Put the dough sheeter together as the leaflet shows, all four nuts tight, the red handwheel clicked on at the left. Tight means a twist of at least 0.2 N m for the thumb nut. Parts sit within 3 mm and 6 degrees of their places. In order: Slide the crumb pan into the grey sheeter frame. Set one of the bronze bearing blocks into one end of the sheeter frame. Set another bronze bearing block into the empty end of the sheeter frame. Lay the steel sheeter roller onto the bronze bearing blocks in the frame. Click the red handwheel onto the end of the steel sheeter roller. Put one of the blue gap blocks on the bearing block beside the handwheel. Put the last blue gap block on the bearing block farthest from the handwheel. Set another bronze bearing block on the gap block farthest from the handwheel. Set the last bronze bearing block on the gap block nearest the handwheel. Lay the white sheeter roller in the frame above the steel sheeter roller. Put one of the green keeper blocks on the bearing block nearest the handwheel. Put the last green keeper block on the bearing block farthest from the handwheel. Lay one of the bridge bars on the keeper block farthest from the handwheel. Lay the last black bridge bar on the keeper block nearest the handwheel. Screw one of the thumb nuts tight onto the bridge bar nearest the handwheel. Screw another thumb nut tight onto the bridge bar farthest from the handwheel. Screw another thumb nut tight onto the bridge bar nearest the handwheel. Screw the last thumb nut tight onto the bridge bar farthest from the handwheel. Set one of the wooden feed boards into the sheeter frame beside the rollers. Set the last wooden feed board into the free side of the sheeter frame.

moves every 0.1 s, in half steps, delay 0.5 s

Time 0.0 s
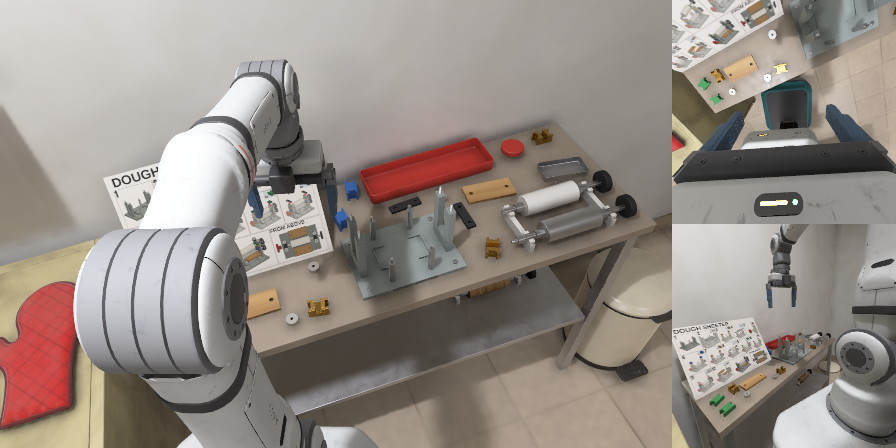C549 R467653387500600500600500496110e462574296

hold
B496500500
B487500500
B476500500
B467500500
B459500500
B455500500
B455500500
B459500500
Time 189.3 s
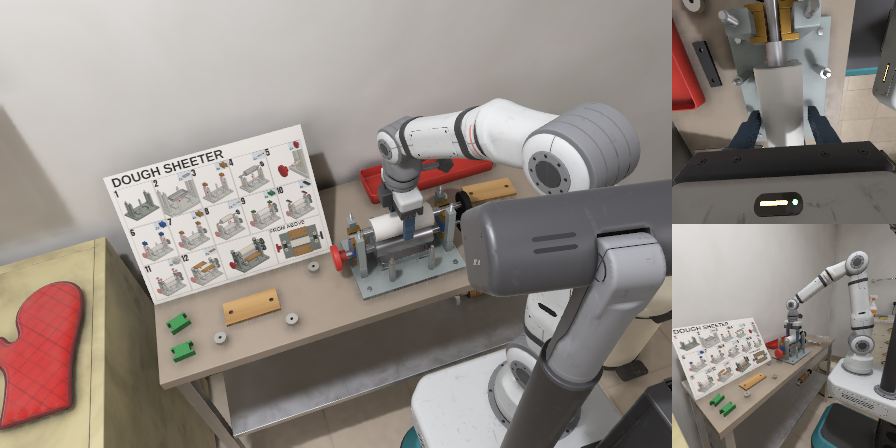C549 R512710425500600500529500404062e557605357

R455484486498464500500
R455490486500462500500
R455492486500462500482
R455494486500462500500
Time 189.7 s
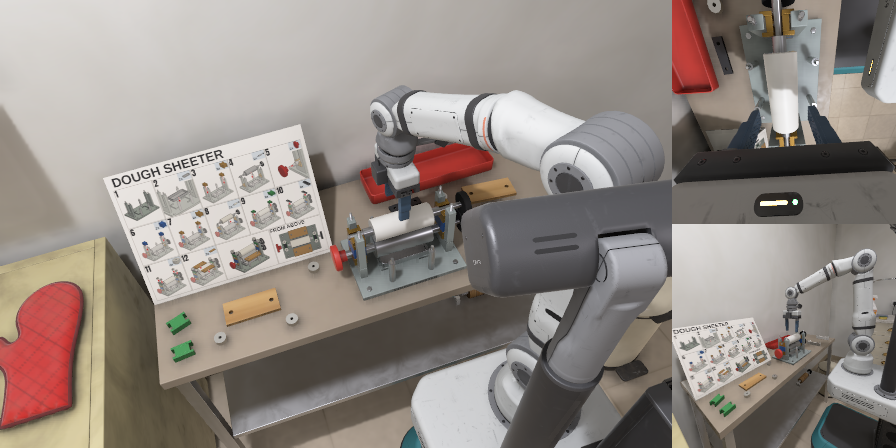C549 R508693424499600500533501406062e560604352

R455496486500464500500
R455496486500464500500
R455498486500462500500
R455500486500462502500
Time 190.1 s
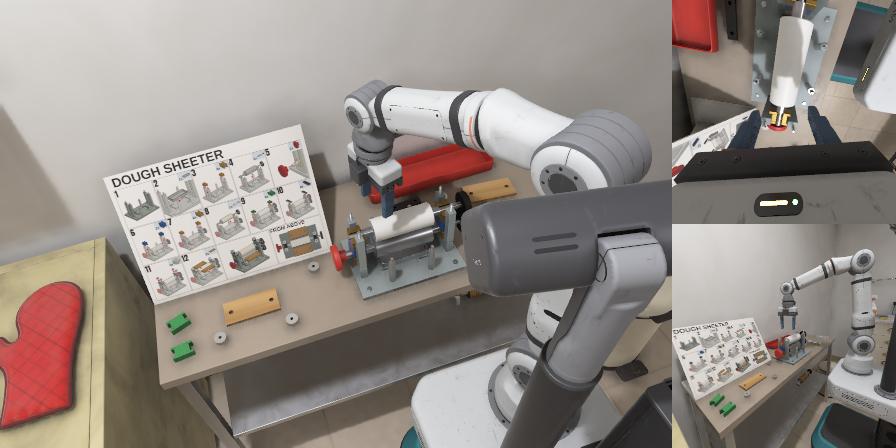C549 R497688420500600500559500420062e557605354

R455502484500462502500
R455502486500462500500
R455504486500464500500
R455504486500464500500
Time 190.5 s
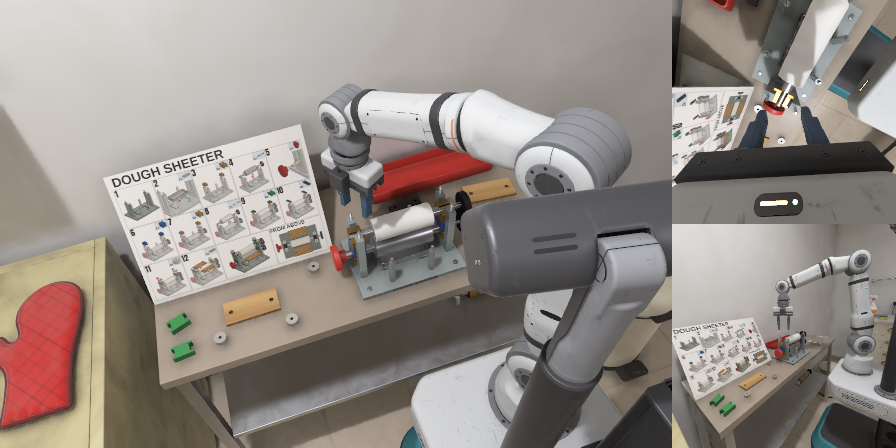C549 R488687417500600500577500436044e554605356

R455504486500462500500
R455504486500462500500
R455506486498464500500
R455504486500464500500
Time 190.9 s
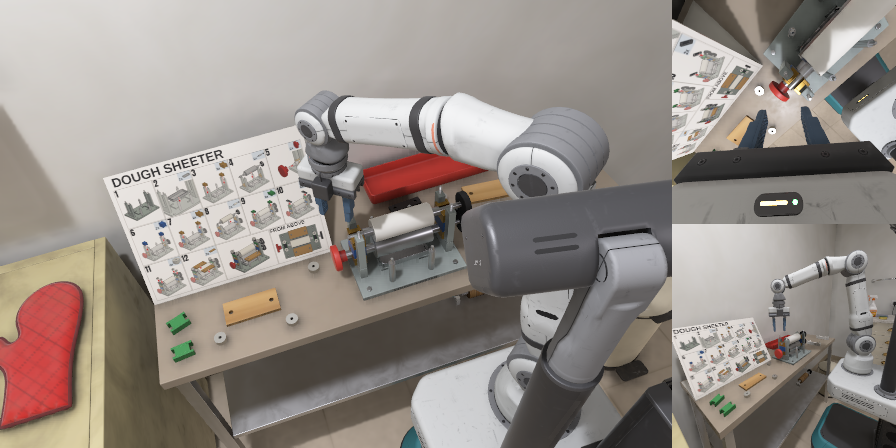C549 R478688414500600500592500462044e549606358

R455506486500462502500
R457506486500462502500
R455508486500462500500
R455510486500462500500
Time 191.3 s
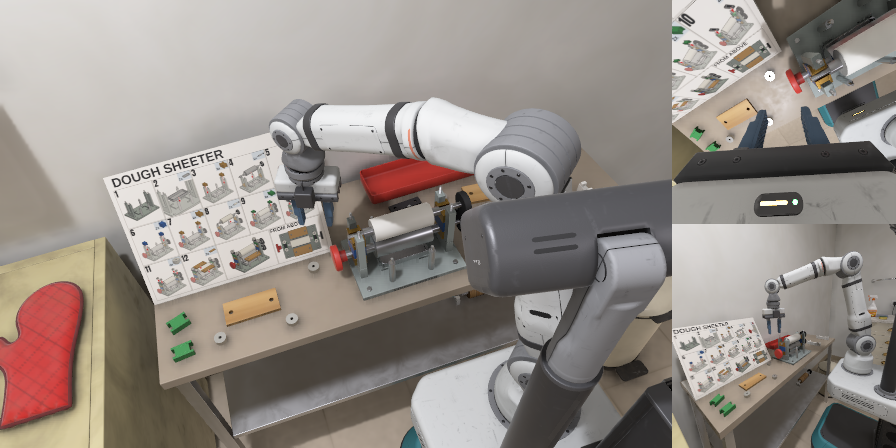C549 R468689411500600500599500489044e543608360

R459508487500466500500
R475504492500480500500
hold
hold
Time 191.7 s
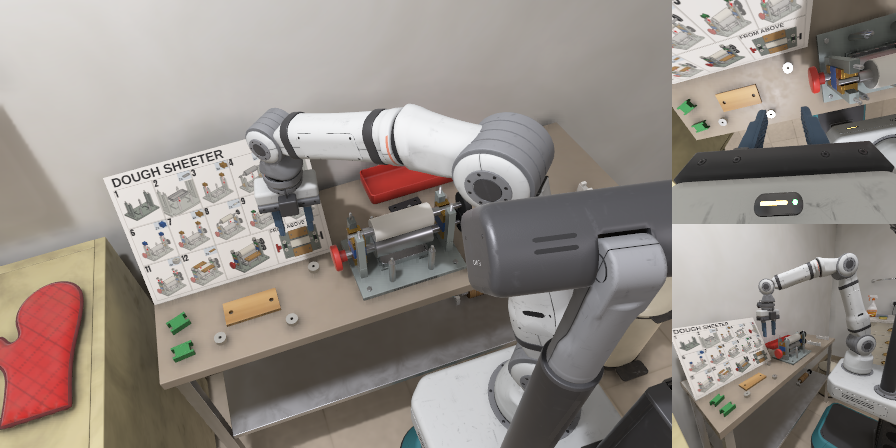C549 R459690408500600500598500517044e536610362

hold
hold
hold
R482504495500484500500
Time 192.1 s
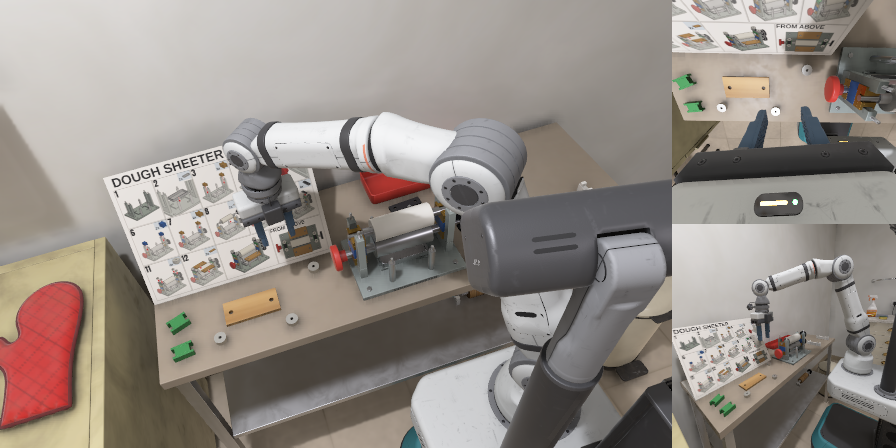C549 R450692406500600500592500540044e530613363

R463508489500468500500
R453512486500462500500
R455510486500462500500
R457510486500462500500
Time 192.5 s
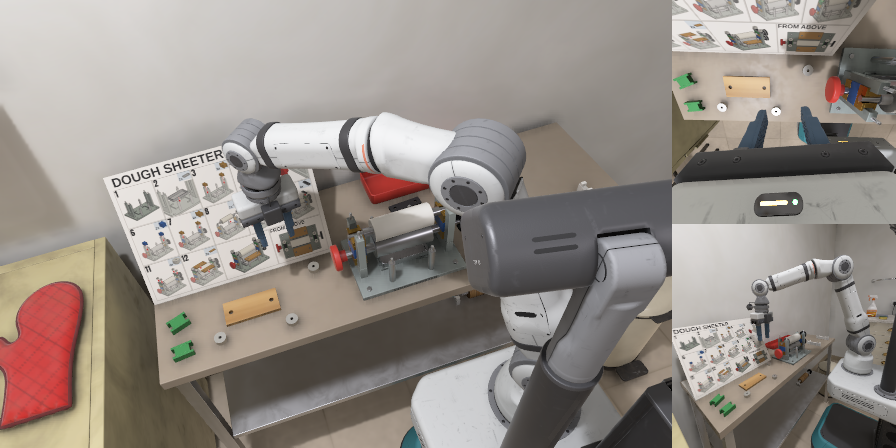C549 R450692406500600500592500540044e530613363

R457512486500462500500
R457512486500462500500
R457512486500464502500
R457514486500464502500
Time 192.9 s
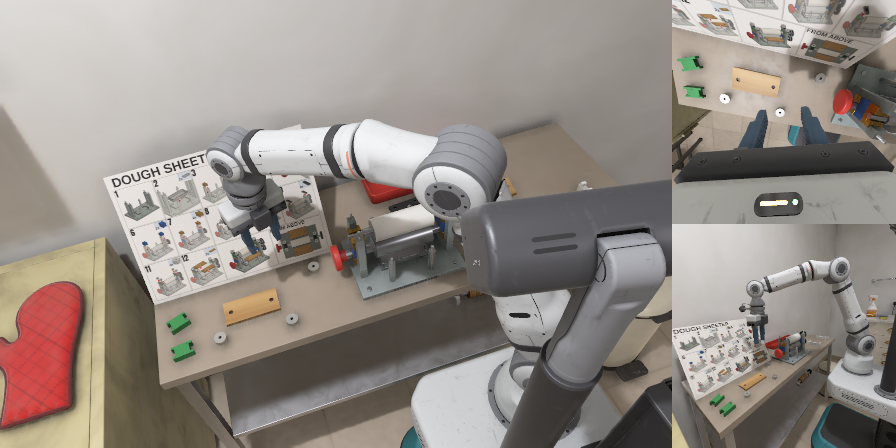C549 R443693404500600500580500560044e525615364

R457514486500462500500
R457516486500462500500
R457516486500462500500
R457514486500462500500
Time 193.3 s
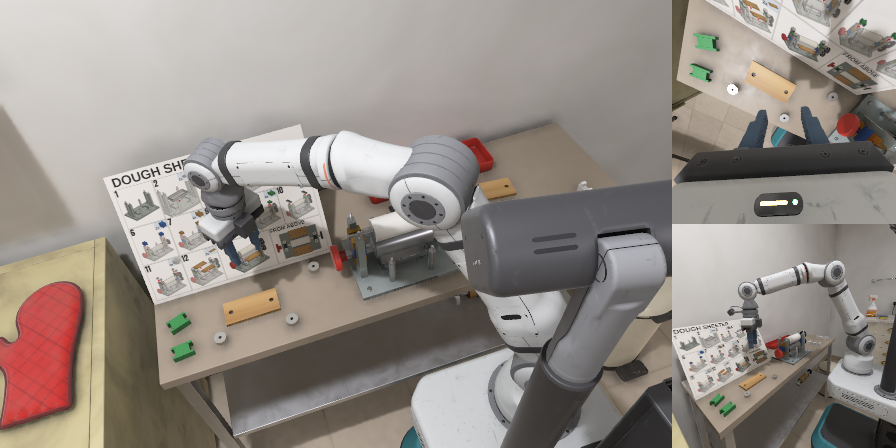C549 R433696401501600500560500580044e518619365

R457516486500464500500
R459518487500464500500
R459518487500462502500
R459518489500462502500
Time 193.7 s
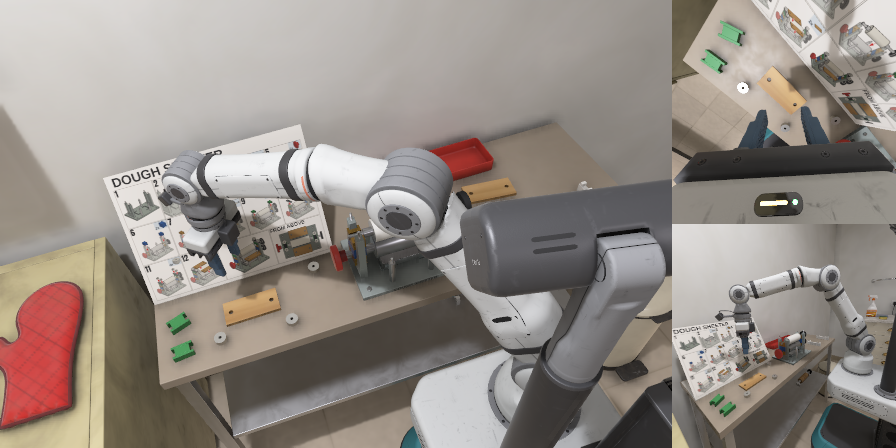C549 R424699398500600500535500594044e510624365

R459520489500462500500
R459522487500462500500
R461522487500464500500
R463522489500464500500
